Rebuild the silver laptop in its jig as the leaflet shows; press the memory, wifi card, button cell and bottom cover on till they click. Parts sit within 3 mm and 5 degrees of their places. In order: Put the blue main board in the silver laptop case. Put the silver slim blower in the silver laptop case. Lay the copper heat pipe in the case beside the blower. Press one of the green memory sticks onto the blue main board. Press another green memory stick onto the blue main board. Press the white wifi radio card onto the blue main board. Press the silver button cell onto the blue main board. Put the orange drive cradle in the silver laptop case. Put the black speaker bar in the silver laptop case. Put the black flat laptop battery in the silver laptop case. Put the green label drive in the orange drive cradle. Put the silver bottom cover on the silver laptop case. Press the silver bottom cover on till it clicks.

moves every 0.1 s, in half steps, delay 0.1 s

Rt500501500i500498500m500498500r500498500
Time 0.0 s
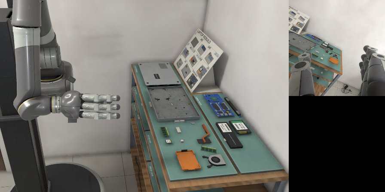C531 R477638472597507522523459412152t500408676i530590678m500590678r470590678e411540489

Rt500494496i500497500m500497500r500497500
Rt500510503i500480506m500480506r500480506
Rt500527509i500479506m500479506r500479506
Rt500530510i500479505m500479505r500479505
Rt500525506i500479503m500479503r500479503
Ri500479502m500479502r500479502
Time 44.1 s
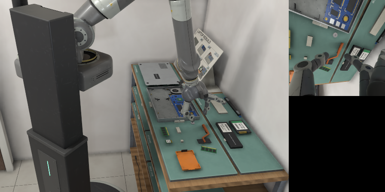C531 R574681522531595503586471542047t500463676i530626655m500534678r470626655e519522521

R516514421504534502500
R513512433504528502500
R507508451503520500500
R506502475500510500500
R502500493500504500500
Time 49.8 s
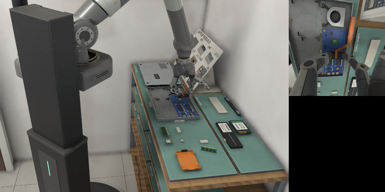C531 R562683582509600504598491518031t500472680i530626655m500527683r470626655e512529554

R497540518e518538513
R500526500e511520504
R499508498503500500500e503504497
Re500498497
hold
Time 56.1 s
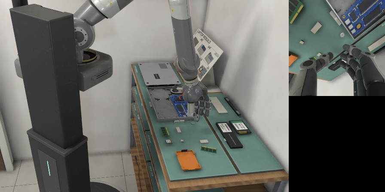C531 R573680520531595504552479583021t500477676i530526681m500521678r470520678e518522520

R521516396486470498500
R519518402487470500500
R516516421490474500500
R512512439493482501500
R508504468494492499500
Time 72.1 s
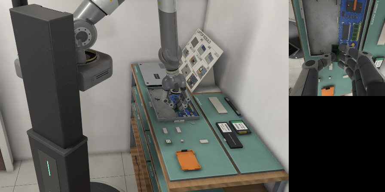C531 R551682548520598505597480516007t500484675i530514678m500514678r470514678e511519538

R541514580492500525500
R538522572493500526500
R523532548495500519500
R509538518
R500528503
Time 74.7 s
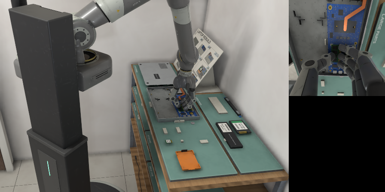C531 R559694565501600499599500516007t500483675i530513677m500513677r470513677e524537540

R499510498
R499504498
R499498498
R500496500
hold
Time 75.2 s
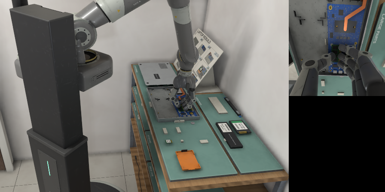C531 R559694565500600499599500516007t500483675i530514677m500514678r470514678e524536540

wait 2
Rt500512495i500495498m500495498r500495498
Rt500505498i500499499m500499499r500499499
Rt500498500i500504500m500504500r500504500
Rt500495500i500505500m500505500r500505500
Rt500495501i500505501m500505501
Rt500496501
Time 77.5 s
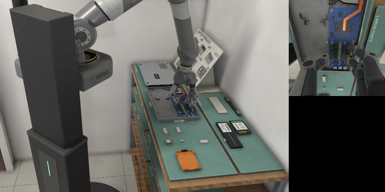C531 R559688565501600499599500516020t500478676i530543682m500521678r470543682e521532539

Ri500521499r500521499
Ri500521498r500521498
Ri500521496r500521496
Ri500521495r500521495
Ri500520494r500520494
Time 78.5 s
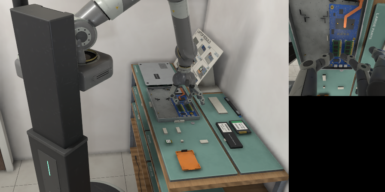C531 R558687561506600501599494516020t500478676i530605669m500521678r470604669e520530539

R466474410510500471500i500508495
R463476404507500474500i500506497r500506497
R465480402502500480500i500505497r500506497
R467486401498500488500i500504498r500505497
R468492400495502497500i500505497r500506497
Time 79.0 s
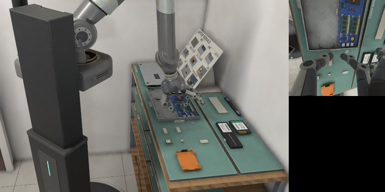C531 R549681536528596507595471515020t500478676i530617662m500521678r470616663e511518538

R468498400493502501500i500505497r500506496e507498477
R468504400491500502500i500505496r500506495e512504477
R468510403490500503500i500505496r500505496e519512472
R469512404490502503500e522514470
R474512420493502503500e520514474
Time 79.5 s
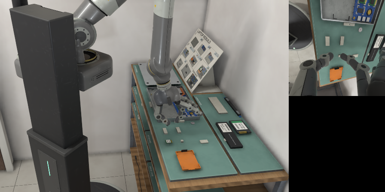C531 R540681509528596500595473517020t500478676i530625657m500521678r470625656e513518529

R482510443495502504500
R491506469
R497502490497500500500
hold
hold
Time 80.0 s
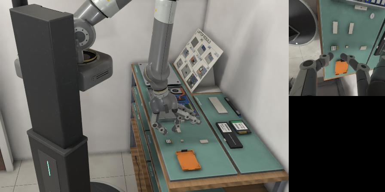C531 R537683498526596497595475517020t500478676i530626655m500521678r470626655e517521524

R503510500500500510500
R506520501502500519500
R509524498503500523500
R509526498503502523500
R509526498503502523500
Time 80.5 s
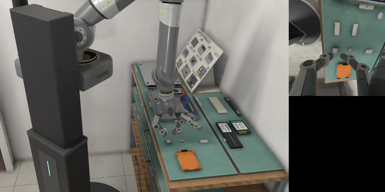C531 R538688498513599498598488517020t500478676i530626656m500521678r470626655e519521515

R509526498503500520500
R509526498503500513500
R503526500502500506500
R500520503
hold
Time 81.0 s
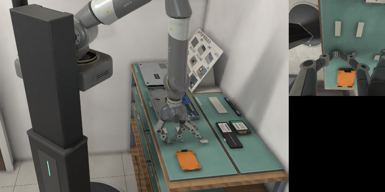C531 R539695498500600500599500516020t500478676i530626656m500521678r470626655e522528494

hold
R500498500500500500500
hold
hold
Rt500506500m500494500
Rt500511499m500492499
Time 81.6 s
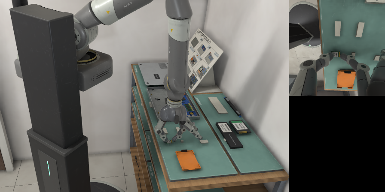C531 R539695498500600500599500516020t500478676i530626656m500521678r470626655e522529494

Rt500512499m500491498
Rt500510498m500491497
Rt500509498m500490497
Rt500514495
Rt500516494
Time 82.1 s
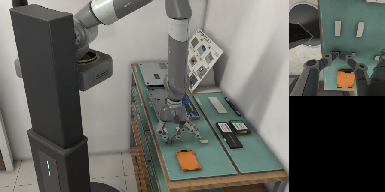C531 R539695498500600500599500516007t500486676i530626656m500516678r470626655e522529494

Rt500517493m500489496
Rt500518492
Rt500518491
hold
hold
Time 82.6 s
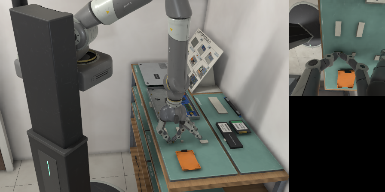C531 R539695498500600500599500516006t500492675i530626656m500521680r470626655e522529494

R500488500
R500472503
R506458521501500492500
R515452541502500483500
R517464553501500482500
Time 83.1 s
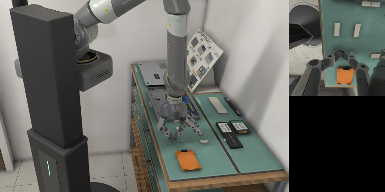C531 R540690499503600500599497516006t500495673i530626656m500524681r470626655e519524495

R517480553501500482500
R517486550501500482500e489490598
R524484558502500483500e486492581
R529484574503500485500e484496582
R537488591502500490500e486498568
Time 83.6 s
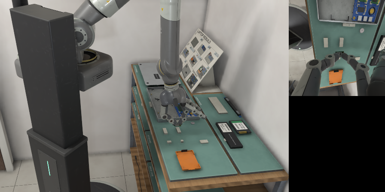C531 R546683514520598501597480516006t500495673i530626656m500525681r470626655e515518521

R539496597502498499500e493502539
R540502594500498510500
R540506591499498521500
R539512587496500527500e541538467
R538520580495500529500e550554475
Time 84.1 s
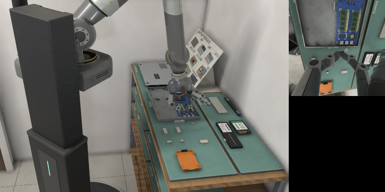C531 R556682540516599502597484516006t500495673i530626656m500525682r470626655e515520529

R529528559496500524500e545558492
R513538528
R501532507
R497514500
hold
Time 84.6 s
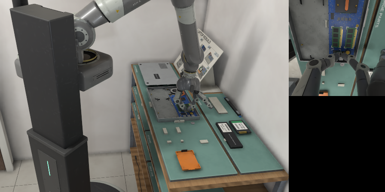C531 R561690553499600499599501516006t500495673i530626656m500525682r470626655e525533528

hold
hold
R496502498500500497500
R493502498501500494500
R492504499501500492500
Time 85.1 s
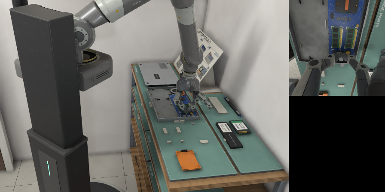C531 R561691552500600499599500516006t500496673i530626656m500525682r470626655e525533528

R493504498502498490500
R492502496502498490500
R493502498501500492500
R492504499501500492500
R492504499501500492500
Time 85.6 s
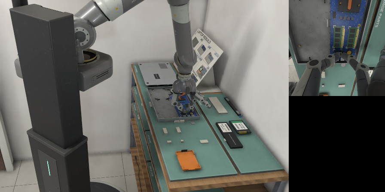C531 R559691552509600501598491517006t500496673i530626656m500525682r470626655e522530534

R493504498501500492500
R493504498502498493500
R496510498
R497514500499500498500
R500510500
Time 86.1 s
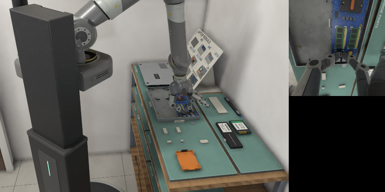C531 R558693551515599503597485518006t500496673i530626656m500525682r470626655e520530539

hold
Rt500493502
Rt500489503
R499504498t500487503
R495512497t500488503
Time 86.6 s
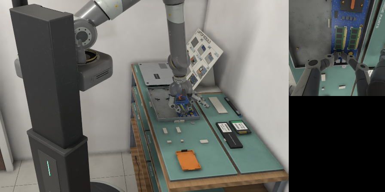C531 R558694552516599502597484518006t500491674i530626656m500521681r470626655e520531541

R492520496
R492520496t500491504
Rt500494503
R492520496
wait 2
R492510496
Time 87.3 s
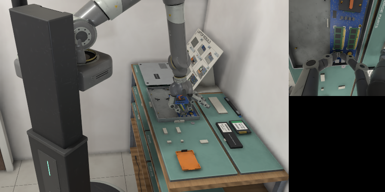C531 R559694552516599502597484517007t500489673i530626656m500520680r470626655e520531541

R492502496t500496503
R492500496t500496502
hold
hold
Rt500489501m500505499
Rt500491500
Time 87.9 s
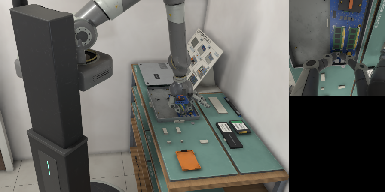C531 R559694552516599502597484518007t500488674i530626656m500518680r470626655e520531541

Rt500492499
Rt500490500m500503499
Rt500497500m500500498
Rt500500501m500497498
Rm500497500
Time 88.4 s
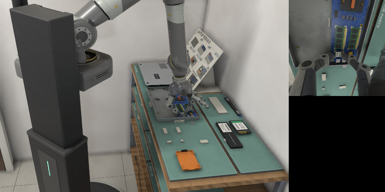C531 R558694551515599502597485518023t500478673i530626656m500524678r470626655e520531541

Rt500501502
Rt500499502
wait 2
Rm500499500
R500498500
R500486500m500499501
R500476500
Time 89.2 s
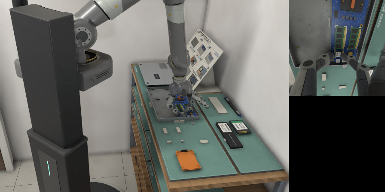C531 R558694551515599502597485518019t500478676i530626656m500520678r470626655e520531541

R500474500m500501500
R500478500m500500499
R500488500
hold
hold
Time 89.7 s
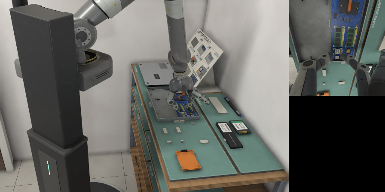C531 R558688551515599502597485518019t500478676i530626656m500520678r470626655e517526539

R500500500t500510500i500494506m500507500r500494505
Rt500520491i500490509m500510502r500490509
Rt500520490i500490508m500512502r500490508
Rt500520489i500490508m500512502r500490508
Rt500517489i500489508m500512502r500489508
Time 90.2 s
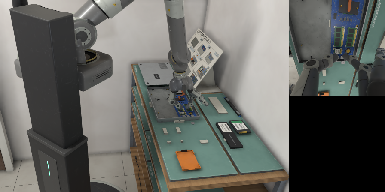C531 R558688551515599502597485518012t500495669i530616664m500530679r470617664e517526539

Rt500515490i500489507m500512501r500489507
Rt500514491i500489507m500512501r500489507
Rt500511494i500489507m500512501r500489507
Rt500507496i500488506m500512500r500488506
Ri500488506m500512500r500488506
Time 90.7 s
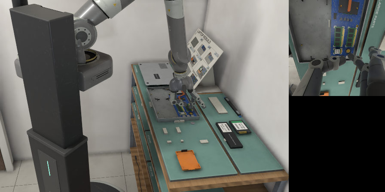C531 R558688551515599502597485518010t500515657i530602674m500548682r470602674e517526539

Ri500488505m500512499r500488505
Ri500488505m500512499r500488505
R499500498500498500500i500488505m500512499r500488505
R495500484500490503500t500501498i500488504m500512498r500488504
R491500466499482506500i500487504m500512498r500488504
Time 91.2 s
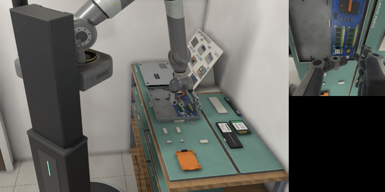C531 R557688551515599502597485519025t500517654i530583683m500566681r470583682e518526539

R487500452498476507500i500487503m500510498r500487503
R485500446496470508500i500487503r500487503
R483500444498468510500i500487503m500505500r500487503
R482502443498468510500i500487502m500504500r500487502
R484502441498470510500i500487501m500503500r500487501
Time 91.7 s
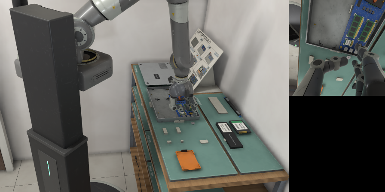C531 R553688537507600502589493544037t500518653i530564687m500578679r470564687e521525522

R485502446496470508500i500487501m500504500r500487501
R488502456496476508500t500499502i500487501m500504500r500487501
R491500469498482507500i500487500r500487500
R496500483i500487500m500502500r500487500
Ri500487499r500487499
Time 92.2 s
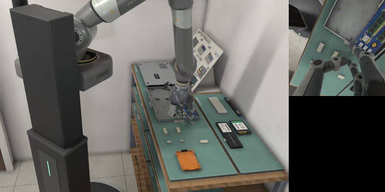C531 R550689525500600501577499564043t500517655i530544688m500584678r470545688e522526507

Ri500487499r500487499
Rt500500499i500487499r500487499
Rt500500497i500487498r500487498
Rt500500498i500488498r500488498
Rt500500498i500488497r500488497
